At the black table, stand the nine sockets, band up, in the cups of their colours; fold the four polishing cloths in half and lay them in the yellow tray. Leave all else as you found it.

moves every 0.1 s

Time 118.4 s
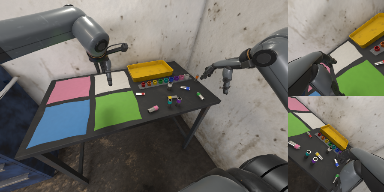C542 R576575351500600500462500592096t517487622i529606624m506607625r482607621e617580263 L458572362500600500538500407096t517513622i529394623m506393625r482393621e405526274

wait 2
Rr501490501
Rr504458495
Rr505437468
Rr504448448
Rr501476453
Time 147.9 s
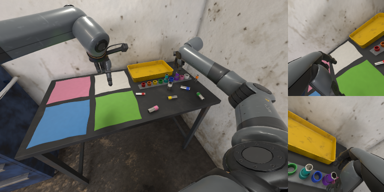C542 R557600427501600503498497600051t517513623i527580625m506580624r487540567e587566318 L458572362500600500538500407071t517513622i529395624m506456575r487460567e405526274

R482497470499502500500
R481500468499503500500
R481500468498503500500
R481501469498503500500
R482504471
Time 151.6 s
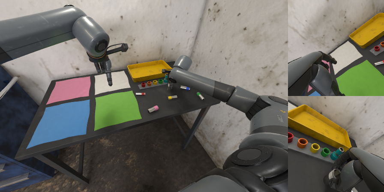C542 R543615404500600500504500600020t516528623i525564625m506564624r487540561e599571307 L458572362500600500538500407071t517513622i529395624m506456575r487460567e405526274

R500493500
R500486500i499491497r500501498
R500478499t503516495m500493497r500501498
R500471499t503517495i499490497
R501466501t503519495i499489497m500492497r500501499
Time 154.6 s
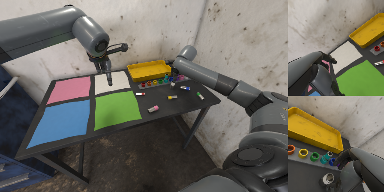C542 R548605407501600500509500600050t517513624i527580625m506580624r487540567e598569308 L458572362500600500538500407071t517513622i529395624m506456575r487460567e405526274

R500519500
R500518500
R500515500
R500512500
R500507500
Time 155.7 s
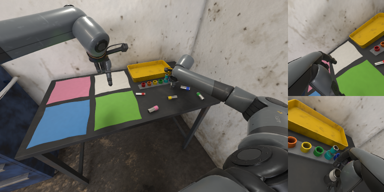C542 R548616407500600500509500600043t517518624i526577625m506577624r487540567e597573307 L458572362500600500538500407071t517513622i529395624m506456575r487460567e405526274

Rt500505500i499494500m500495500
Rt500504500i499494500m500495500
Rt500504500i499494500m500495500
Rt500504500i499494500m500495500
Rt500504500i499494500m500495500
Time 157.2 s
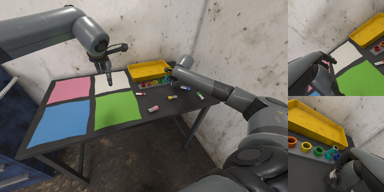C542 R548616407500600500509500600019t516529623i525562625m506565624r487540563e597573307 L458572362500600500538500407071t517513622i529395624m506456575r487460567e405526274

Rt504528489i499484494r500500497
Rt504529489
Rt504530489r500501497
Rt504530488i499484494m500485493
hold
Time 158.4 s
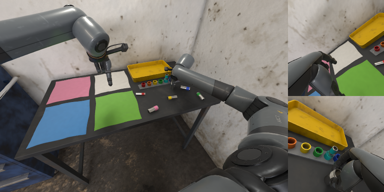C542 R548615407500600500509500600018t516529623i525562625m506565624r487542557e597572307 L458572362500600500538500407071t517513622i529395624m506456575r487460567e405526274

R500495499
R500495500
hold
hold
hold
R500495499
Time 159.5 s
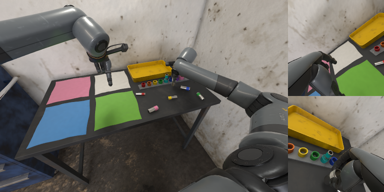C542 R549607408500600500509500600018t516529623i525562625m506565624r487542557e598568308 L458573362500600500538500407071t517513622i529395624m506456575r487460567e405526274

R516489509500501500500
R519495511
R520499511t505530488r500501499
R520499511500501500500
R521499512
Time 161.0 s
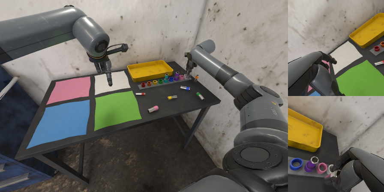C542 R579604429500600500513500599016t518530623i525559624m506565624r486543556e590567316 L458573362500600500538500407071t517513622i529395624m506456575r487460567e405526274

R506502521
R503502520
R502502518
R501502514
R500501510
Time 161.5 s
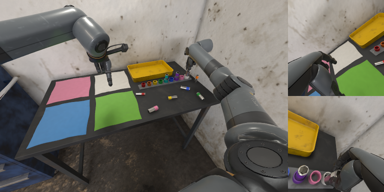C542 R582606439500600499514500599016t518530623i525559624m506565624r486543556e575564325 L458573362500600500538500407071t517513622i529395624m506456575r487460567e405526274

hold
R500499501500500500500
hold
Rt502528489
R499499500
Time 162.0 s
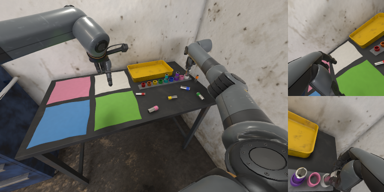C542 R582606440501600500514500599016t518530623i525559624m506565624r486543556e571562327 L458573362500600500538500407071t517513622i529395624m506456575r487460567e405526274

R499499500501500499500
R498499501501500497500
R499499501501500496500
R498499501500500496500
R499500501500500496500
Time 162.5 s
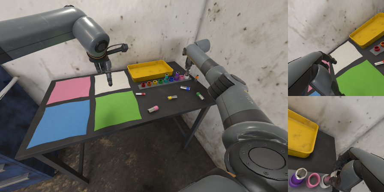C542 R581606441505600501514499599016t518530623i525559624m506565624r486543556e571563327 L458573362500600500538500407071t517513622i529395624m506456575r487460567e405526274

R499499501501500497500
R499500500501500498500
R500501500
R500501500t501528488
R499501500
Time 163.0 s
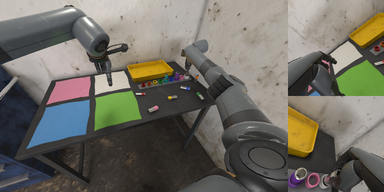C542 R581606441509600501514497599016t518530623i525559624m506565624r486543556e571564326 L458573362500600500538500407071t517513622i529395624m506456575r487460567e405526274

R500501499
R500501499
R500501500t502528489i499490496m500481491
R500501500
R499501500
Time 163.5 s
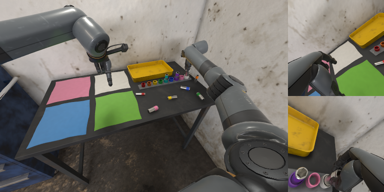C542 R581608441509600501513497599016t517530623i525559624m506566625r486543556e571564326 L458573362500600500538500407071t517513622i529395624m506456575r487460567e405526274

R500502499
R500502499
R501503500
R500503500
R499504500
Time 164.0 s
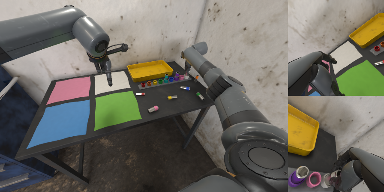C542 R581609441508600501514498599016t517530623i525559624m506566625r486543556e571565327 L458573362500600500538500407071t517513622i529395624m506456575r487460567e405526274

R500503499
R500503499
R500503500
R500503500
R500502500
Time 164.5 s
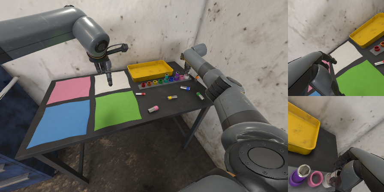C542 R581612441509600501513497599016t517530623i525559624m506566625r486543556e570566326 L458573362500600500538500407071t517513622i529395624m506456575r487460567e405526274

R500502499
hold
hold
hold
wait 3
R500498499
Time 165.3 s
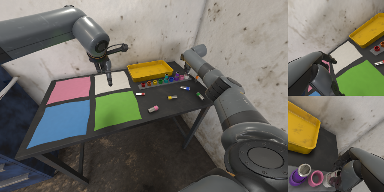C542 R581612441509600501513497599016t517530623i525559624m506566625r486543556e570566326 L458573362500600500538500407071t517513622i529395624m506456575r487460567e405526274

Rt503528489i499491497m500481490
hold
hold
Rt501515496i500495499m500490496
Rt499500500i500499500m500500501
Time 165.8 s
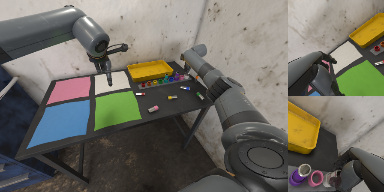C542 R581612441509600501513497599016t517530623i525559624m506566624r486543556e571566326 L458573362500600500538500407071t517513622i529395624m506456575r487460567e405526274

Rt500499500i500501500m500501500
Rt500499500i500502500m500501500
Rt500499499i500503499m500501499
Rt500498500i500503500m500502500
R500500500t500492500i501511501m500508500r500498504
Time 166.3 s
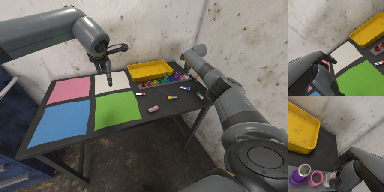C542 R581612441509600501513497599022t516527623i525562624m506569625r486543556e571566326 L458573362500600500538500407071t517513622i529395624m506456575r487460567e405526274

Rt500489501i501514501m500512500r500497506
Ri501512500m500508499r500498507
Rt500495500m500502500r500499506
Ri500503500r500500505
hold
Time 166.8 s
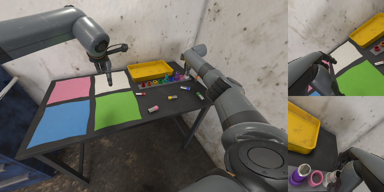C542 R581612441509600501513497599044t516516624i526576624m506578625r487540565e571566326 L458573362500600500538500407071t517513622i529395624m506456575r487460567e405526274

hold
hold
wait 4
R500497500
R500492500
R500487499
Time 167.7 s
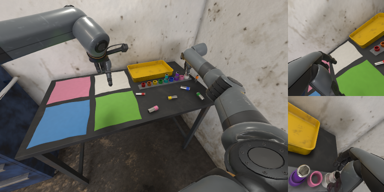C542 R581610441509600501513498599044t516516623i526577625m506577625r487540566e571566326 L458573362500600500538500407071t517513622i529395624m506456575r487460567e405526274

R500482499
R503479498
R506477495500499501500
R512481490499499502500
R518490486499499503500
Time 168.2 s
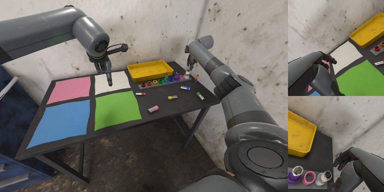C542 R585600438507600501513498599044t516516623i526577625m506577625r487540566e576563325 L458573362500600500538500407071t517513622i529395624m506456575r487460567e405526274

R522496483499499503500e530498484
R523498482500498503500e531499484
R522501483500498503500e526501482
R521506484499498503500
R516513488499499502500
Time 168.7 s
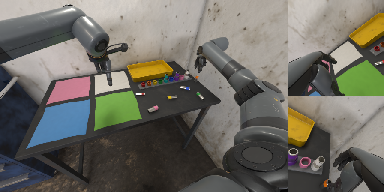C542 R595601430502600500510500599044t516516623i526577625m506577625r487540566e590563316 L458572362500600500538500407071t517513622i529395624m506456575r487460567e405526274

R509521493
R503526497
R500524499
R500519500
R500514500
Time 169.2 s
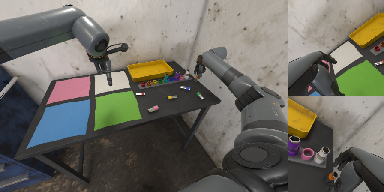C542 R598613428501600500510500600044t516516623i526577625m506577625r487540566e592567314 L458572362500600500538500407071t517513622i529395624m506456575r487460567e405526274

R500509500
R500505500
R500501500
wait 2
Rt501505500i500495500m500495500
hold
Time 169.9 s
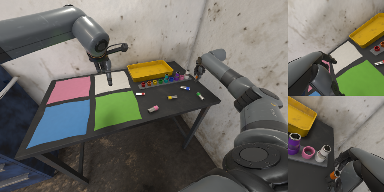C542 R598615428501600500510500600043t516517623i526576625m506576625r487540566e592568314 L458572362500600500538500407071t517513622i529395624m506456575r487460567e405526274

Rt500505500i500495500m500494500
Rt500504500i499495500m500494500
Rt500504500i499495500m500494500
Rt500504500i499495500m500494500
Rt500504500i499494500m500494500
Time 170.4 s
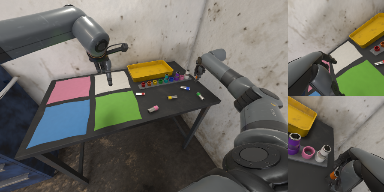C542 R598615428501600500510500600027t517524624i525568625m506567625r487540566e592568314 L458572362500600500538500407071t517513622i529395624m506456575r487460567e405526274

Rt500504500i499494500m500494500
Rt500504500i499494500m500494500
Rt500504500i499494500m500494500
Rt500504500i499494500m500494500
Rt500505500i499494500m500494500
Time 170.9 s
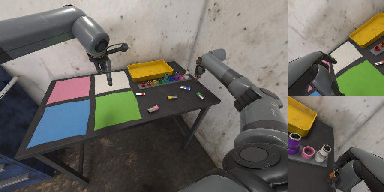C542 R598615428501600500510500600013t517529624i525559625m506558625r487540566e592568314 L458572362500600500538500407071t517513622i529395624m506456575r487460567e405526274

Rt500504499i500497499m500498499
Rt501512497i500494498m500495497r500500498
Rt502520493i499491496m500492495r500500497
Rt502522493i499490496m500490495
Rt502522493i499488495m500489495r500500497
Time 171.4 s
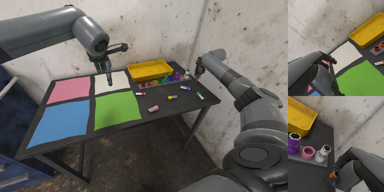C542 R598615428501600500510500600010t517531623i524558625m506556625r487540564e592568314 L458572362500600500538500407071t517513622i529395624m506456575r487460567e405526274

Rt502521493i499487495r500500497
hold
Rr500500497
hold
hold
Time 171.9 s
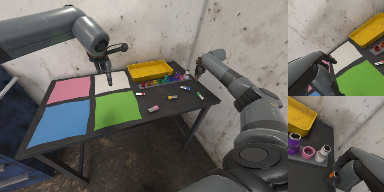C542 R598615428501600500510500600009t517531623i524558625m506556625r487540560e592568314 L458572362500600500538500407071t517513622i529395624m506456575r487460567e405526274

Rr500501498
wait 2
R500493500r500501499
R500486499
R499478499
R497475498
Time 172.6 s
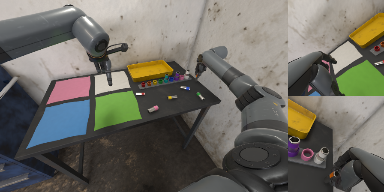C542 R598610428501600500510500600009t517531623i524558625m506556625r487542557e592567314 L458572362500600500538500407071t517513622i529395624m506456575r487460567e405526274

R487476496500498500500
R477482492500496501500
R470489490500496500500
R467496489500496500500
R466499489500495500500e508497493
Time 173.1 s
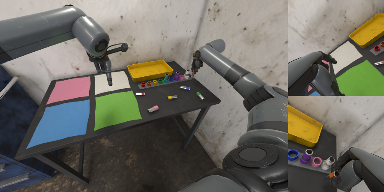C542 R585603424501600500504500600009t517531623i524558625m506556625r487542557e596565311 L458572362500600500538500407071t517513622i529395624m506456575r487460567e405526274

R465499489500495501500
R465499489500495501500
R465499489500495500500
R465500488499495500500
R465500488499496500500
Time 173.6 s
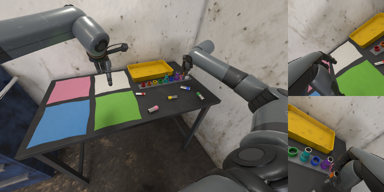C542 R567603418501600500495500600009t517531623i524558625m506556625r487542557e598565308 L458572362500600500538500407071t517513622i529395624m506456575r487460567e405526274

R465499489500496500500
R465499489500495501500
R466499489500495501500
R465500489500495500500
R464500489500495500500
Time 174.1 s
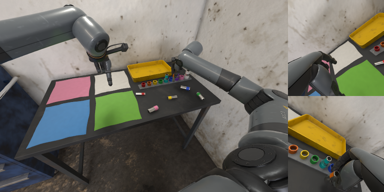C542 R548603412500600500487500599009t517531623i524558625m506556625r487542557e597567310 L458572362500600500538500407071t517513622i529395624m506456575r487460567e405526274

R465500489500495501500
R465501492499495501500
R465501496500495500500
R463501500500497500500
R463502504
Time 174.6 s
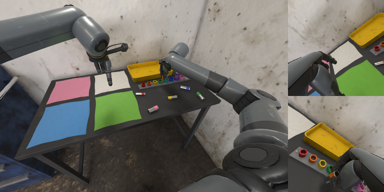C542 R529603409500600500479500598009t517531623i524558625m506556625r487542557e590571314 L458572362500600500538500407071t517513622i529395624m506456575r487460567e405526274

R465502508
R466502511
R469502511
R474502510
R480502508
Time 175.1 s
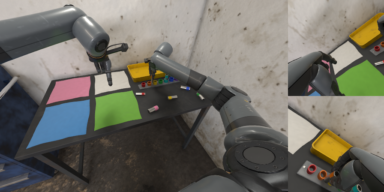C542 R512604414500600500479500598009t517531623i524558625m506556625r487542557e576573322 L458572362500600500538500407071t517513622i529395624m506456575r487460567e405526274

R486501506
R493500503
R498500501
hold
hold
hold
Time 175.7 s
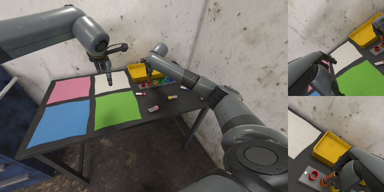C542 R508605416500600500479500598009t517531623i524558625m506556625r487542557e572574324 L458572362500600500538500407071t517513622i529395624m506456575r487460567e405526274

R501500500501500500500
R501501500502500499500
R501501500503500499500
R501501500
R501502500
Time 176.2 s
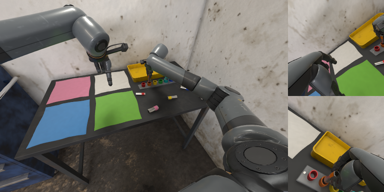C542 R508605416501600503478497598009t517531623i524558625m506556625r487542557e573574323 L458572362500600500538500407071t517513622i529395624m506456575r487460567e405526274

R500502500
R500502500
R500501500
R500502500
hold
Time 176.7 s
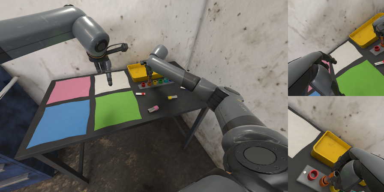C542 R508607416501600503478497598009t517531623i524558625m506556625r487542557e573575323 L458572362500600500538500407071t517513622i529395624m506456575r487460567e405526274

R500502500
R500502500
R500502499
R500502499t504521493m500490495r500501499
R500502500e501498500
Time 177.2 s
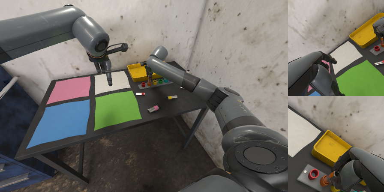C542 R508608416500600503478497598009t517531623i524558625m506556625r486543557e573575323 L458572362500600500538500407071t517513622i529395624m506456575r487460567e405526274

R500503500e501498500
R500504500
R500505500
R500504500
R500504499
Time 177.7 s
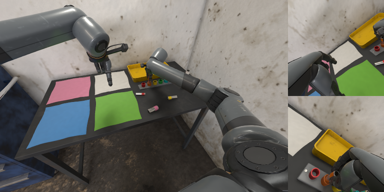C542 R508610416500600503478497598009t518531623i524558625m506556625r486543556e573575323 L458573362500600500538500407071t517513622i529395624m506456575r487460567e405526274

R500503499
R500503500
R500502500
hold
R500500500
Rt502521493
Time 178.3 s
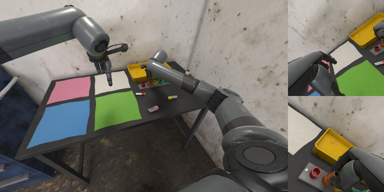C542 R508612416500600503478497598009t518531623i524558625m506556625r486543556e573576323 L458573362500600500538500407071t517513622i529395624m506456575r487460567e405526274

hold
hold
Rt501511497i499494498m500495498
Rt501500500i500500501m500499500
Rt500499500i500501500m500501500
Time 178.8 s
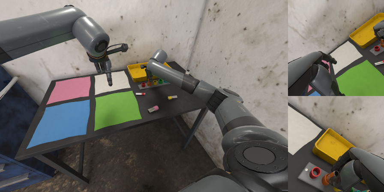C542 R508612416500600503478497598011t518530624i525559626m506556625r486543556e573576323 L458573362500600500538500407071t517513622i529395624m506456575r487460567e405526274

Rt500498500i500501500m500502500
Ri500502499m500502499
Rt500498499i500503499m500503499
Rt500493499i501510499m500511499r500498504
Rt500488500i501514500m500516500r500497506
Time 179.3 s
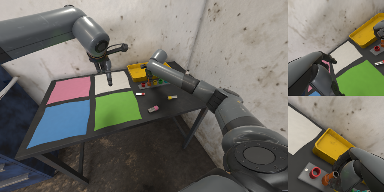C542 R508612416500600503478497598024t518525623i525566625m506564624r487542558e573576323 L458573362500600500538500407071t517513622i529395624m506456575r487460567e405526274

Rt499490500i501512500m500514500r500498507
Rt499496500r500499506
Rm500503500r500500504
Rr500500503
hold
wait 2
